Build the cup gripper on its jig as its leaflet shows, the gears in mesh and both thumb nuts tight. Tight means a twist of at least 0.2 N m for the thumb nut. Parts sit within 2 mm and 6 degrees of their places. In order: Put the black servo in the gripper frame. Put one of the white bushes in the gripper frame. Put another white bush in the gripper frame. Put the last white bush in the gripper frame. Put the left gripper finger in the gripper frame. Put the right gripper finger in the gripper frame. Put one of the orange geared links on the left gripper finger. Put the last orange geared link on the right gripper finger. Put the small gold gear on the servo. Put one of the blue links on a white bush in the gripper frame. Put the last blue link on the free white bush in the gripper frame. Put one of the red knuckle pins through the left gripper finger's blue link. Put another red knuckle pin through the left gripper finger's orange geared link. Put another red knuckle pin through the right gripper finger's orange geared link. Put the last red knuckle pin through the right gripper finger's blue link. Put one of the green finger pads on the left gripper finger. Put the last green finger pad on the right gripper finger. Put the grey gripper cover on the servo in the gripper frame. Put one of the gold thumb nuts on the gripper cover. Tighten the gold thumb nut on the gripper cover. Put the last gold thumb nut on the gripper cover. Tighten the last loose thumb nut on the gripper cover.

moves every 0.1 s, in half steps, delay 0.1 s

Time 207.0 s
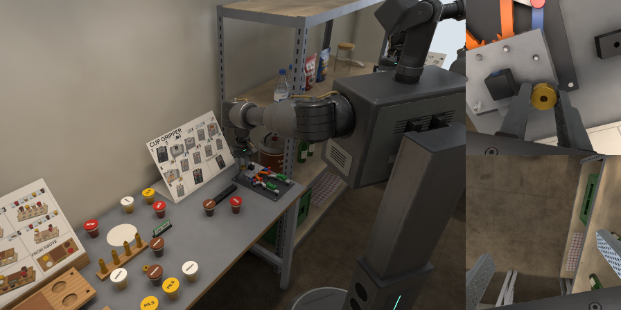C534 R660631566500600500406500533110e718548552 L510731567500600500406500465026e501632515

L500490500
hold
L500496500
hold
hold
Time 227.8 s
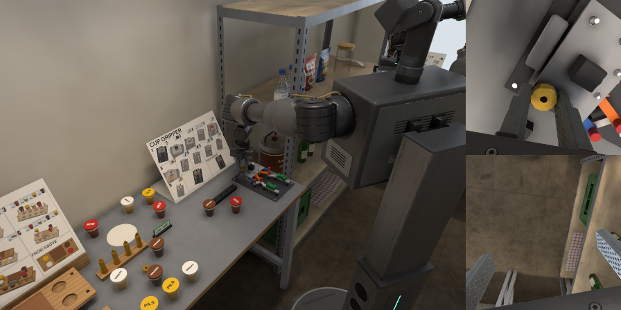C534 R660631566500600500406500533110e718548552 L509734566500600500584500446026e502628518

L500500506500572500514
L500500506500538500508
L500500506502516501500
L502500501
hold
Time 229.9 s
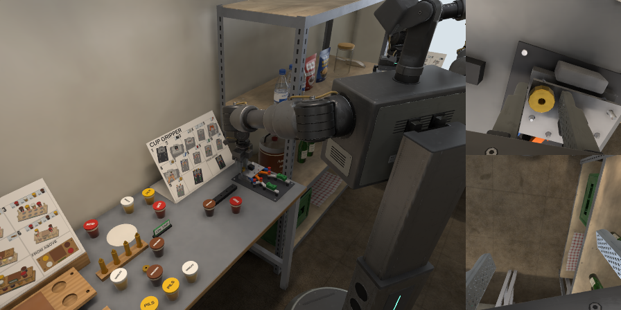C534 R659631567500600500406500533110e718548552 L509734567500600500538500593034e502638513

L500500500500376500500
L500500500500374500500
L501500498500372500500
L500500500500376500500
L500500500500376500500
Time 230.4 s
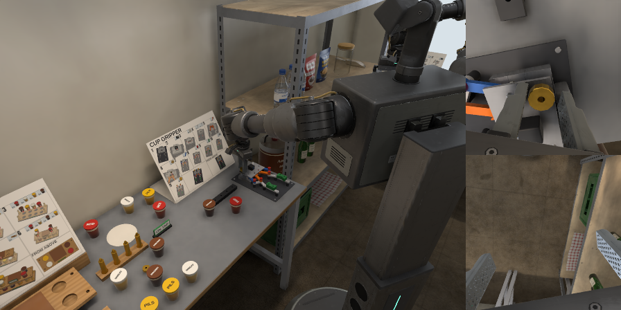C534 R659631567500600500406500533110e718548552 L509734567500600501438499578034e503643511

L500500500498376499500
L501500498498376499500
L500500500500378500500
L501500498500400500500
L500500500500426500480
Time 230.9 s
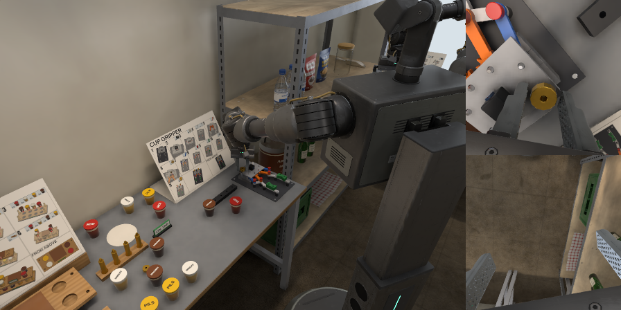C534 R659631567500600500406500533110e718548552 L509734567500600500401500487034e505648509

L500500500500460500500
hold
hold
L500500500500508500500
L500500500500548500500
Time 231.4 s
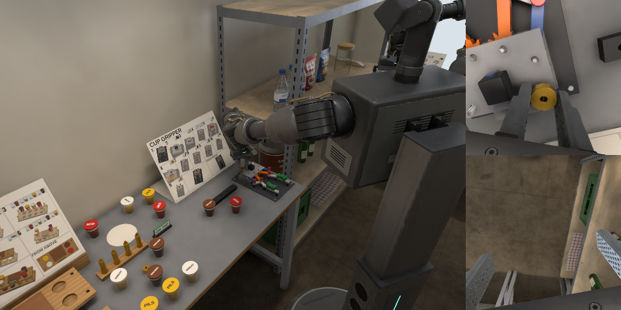C534 R659631567500600500406500533110e718548552 L509734567500600500407500463026e505648509

L500500500500592500500
L500500500500618500500
L500500500500624500500
L500500500500626500500e491476508
L497500500500624500500
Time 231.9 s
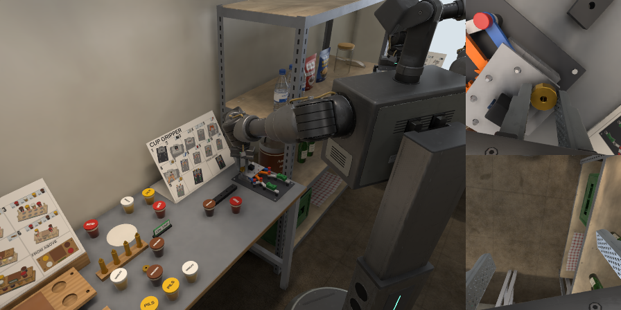C534 R660631566500600500406500533110e718548552 L509734567500600500410500543026e504644511

L497500500500626500500
L497500500502626501500
L496500502502624501500
L496500502502624501500
L496500502502626501500
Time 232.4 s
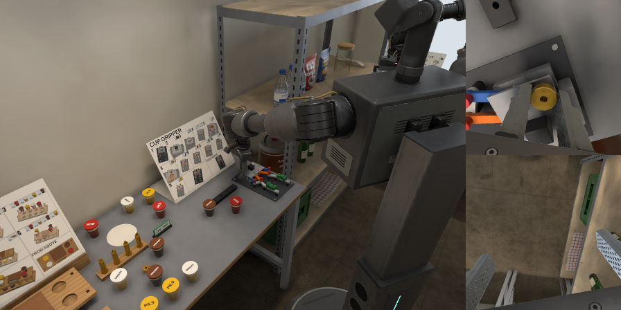C534 R660631566500600500406500533110e718548552 L510734567500600500482500598026e502640512

L496500505502626501500
L496500505502626501500
L496500505502624501500
L496500505502626501500
L498500506503626500500
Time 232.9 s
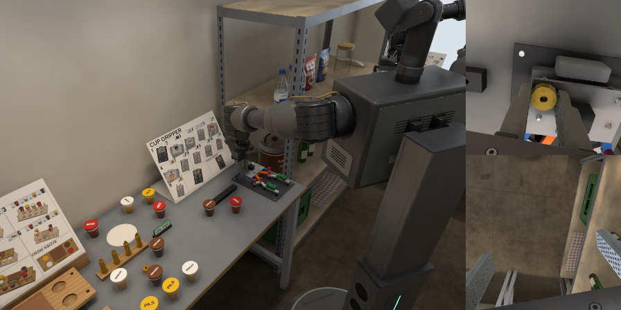C534 R660631566500600500406500533110e718548552 L510734566500600499577500564026e502635514

L498500506503626500500e499468513
L498500506503626500500
L498500506502626501500
L499500507502622501500
L500500506502602501500
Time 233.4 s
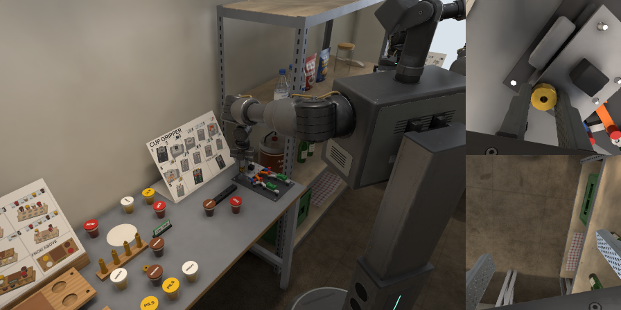C534 R660631566500600500406500533110e718548552 L509734566500600500589500455026e503627518

L500500506500572500515
L500500506500538500508
hold
L502500501502502501500
hold
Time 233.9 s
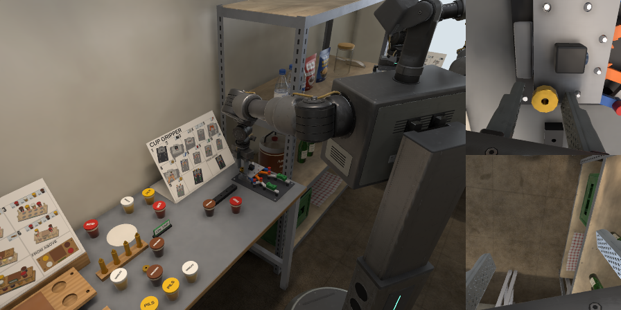C534 R660631567500600500406500533110e718548552 L509734567500600500562500421040e504625519

hold
hold
hold
hold
L500500500500454500500
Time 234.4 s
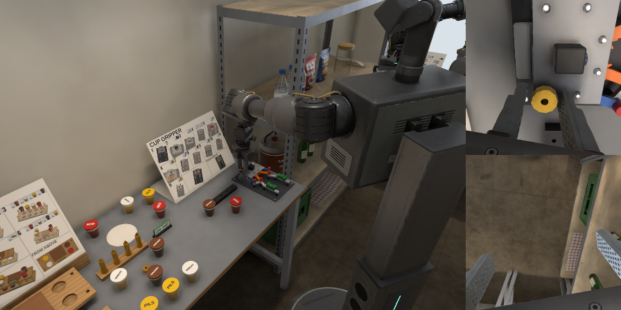C534 R659631567500600500406500533110e718548552 L509734567499600500562501421034e503625519

L500500500500406500500
L498500499501376498500
L500500500501374498500
L498500499500376500500
L500500500500374500500
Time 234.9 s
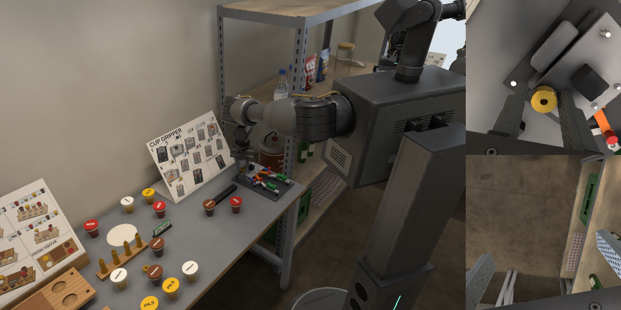C534 R659631567500600500406500533110e718548552 L509734567500600501600500491034e502630517

L502500501500374500500
L500500500500374500500
L500500500500374500500
L500500500500374500500
L501500498500376500500
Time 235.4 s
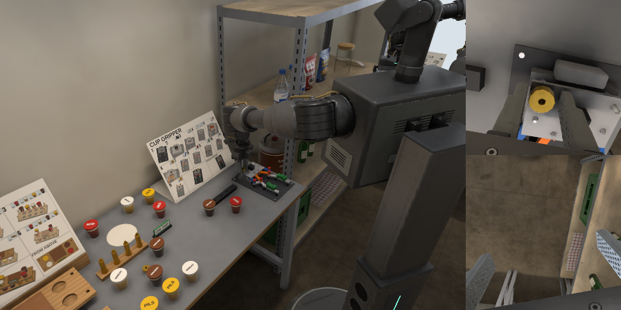C534 R659631567500600500406500533110e718548552 L509734567500600501548500588034e502637513

L500500500500374500500
L500500500500374500500
L500500500498374499500
L500500500498374499500
L500500500500376500500
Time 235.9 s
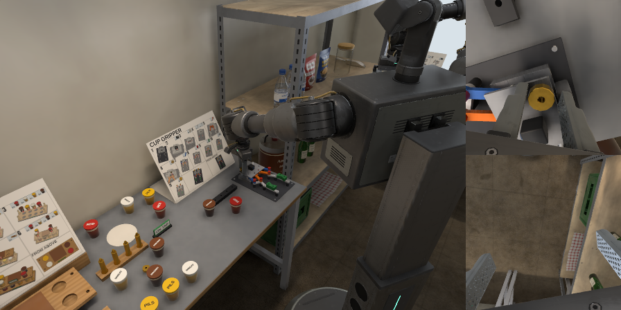C534 R659631567500600500406500533110e718548552 L509734567500600500456500590034e503642512

L500500500500376500500
L501500498500374500500
L501500498500374500500e504512495
L501500498500380500500
L499500502500398500500
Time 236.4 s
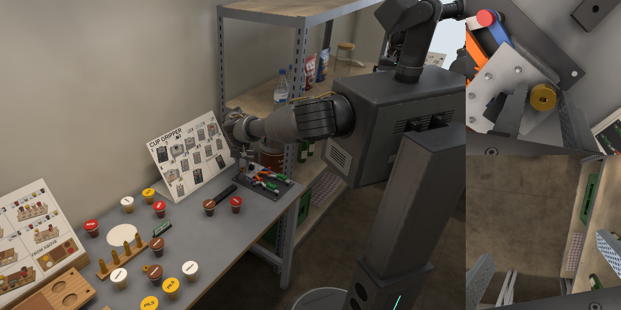C534 R659631567500600500406500533110e718548552 L509734567500600500400500506034e504646510

L500500500500428500480
L500500500500460500500
hold
L500500500
L502500501500508500500
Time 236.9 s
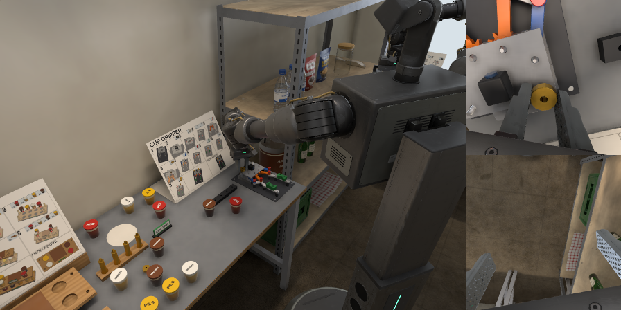C534 R659631567500600500406500533110e718548552 L509734567500600500407500463026e505648509

L502500501500544500500
L500500500500584500500
L500500500500610500500
L500500500500616500500
L500500500500614500500
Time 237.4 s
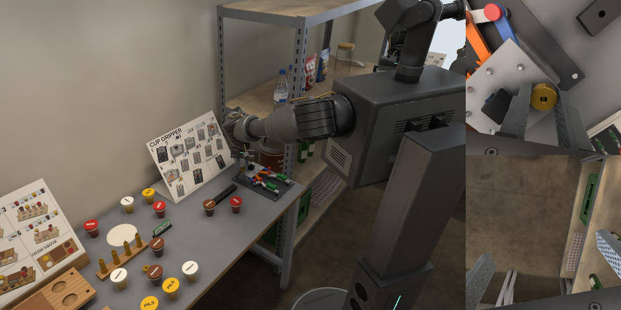C534 R660631567500600500406500533110e718548552 L509734567500600500404500527026e504645510

L499500502500614500500
L497500500500616500500
L497500500500616500500
L497500500500614500500
L496500502500614500500
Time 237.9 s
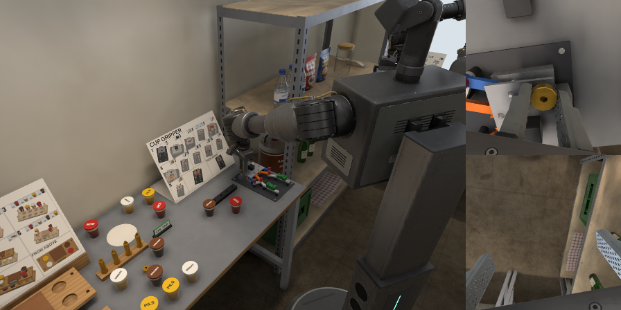C534 R660631566500600500406500533110e718548552 L510734567500600500468500595026e503641512

L496500502502616501500
L497500503502614501500
L496500505502592501500
L496500505502564501500
L496500505502536501500
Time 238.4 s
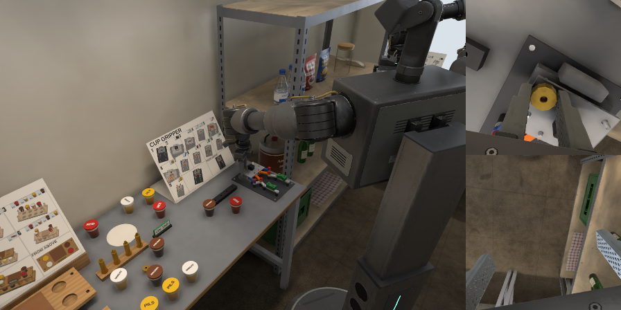C534 R660631566500600500406500533110e718548552 L510734566500600500544500590026e502638513

hold
hold
hold
L496500505502514501500
L496500505502530501500
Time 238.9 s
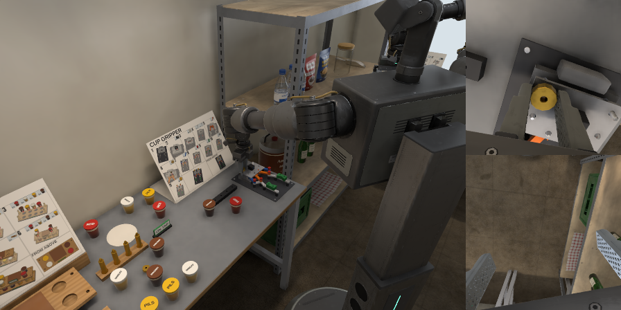C534 R660631566500600500406500533110e718548552 L510734566500600500554500584026e502637513

L496500505502540501500
L496500505502542501500
L498500506502542501500e499484507
L498500506502542501500
L498500506502542501500
